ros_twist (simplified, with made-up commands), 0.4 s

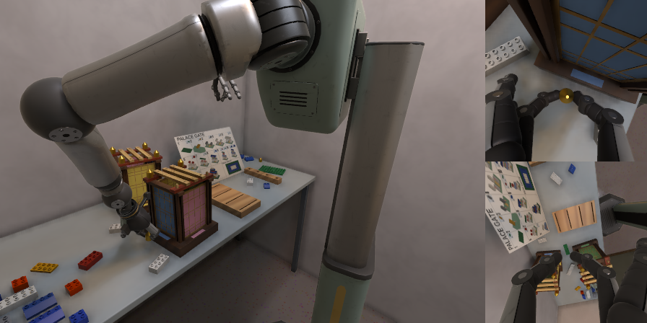R 499 -302 489, -1 0 -100, -92 39 1, 12, tips 0 -16 145, 23 102 129, 0 14 147, -23 101 131. L 505 145 55, 8 -44 -89, -99 -17 0, 16, tips 0 18 144, 23 -81 144, 0 -16 145, -23 -87 141. Base. Camera -96 644 604, 42 -84 -34, -89 -46 4

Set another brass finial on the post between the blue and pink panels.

right_twist: {linear: {x: 0.000, y: 0.000, z: 0.000}, angular: {x: 0.00, y: 0.00, z: 0.00}}
right_gripper: {position: 0.012}
right_thumb: {thumb_x: 0.000, thumb_y: 0.000, thumb_z: 0.000}
right_index: {index_x: 0.000, index_y: 0.000, index_z: 0.000}
right_middle: {middle_x: 0.000, middle_y: 0.000, middle_z: 0.000}
right_ring: {ring_x: 0.000, ring_y: 0.000, ring_z: 0.000}
left_twist: {linear: {x: 0.000, y: -0.001, z: 0.104}, angular: {x: 0.00, y: 0.00, z: 0.00}}
left_gripper: {position: 0.001}
left_thumb: {thumb_x: 0.000, thumb_y: 0.000, thumb_z: 0.000}
left_index: {index_x: 0.000, index_y: 0.000, index_z: 0.000}
left_middle: {middle_x: 0.000, middle_y: 0.000, middle_z: 0.000}
left_ring: {ring_x: 0.000, ring_y: 0.000, ring_z: 0.000}
cmd_vel: {linear: {x: 0.000, y: 0.000}, angular: {z: 0.000}}
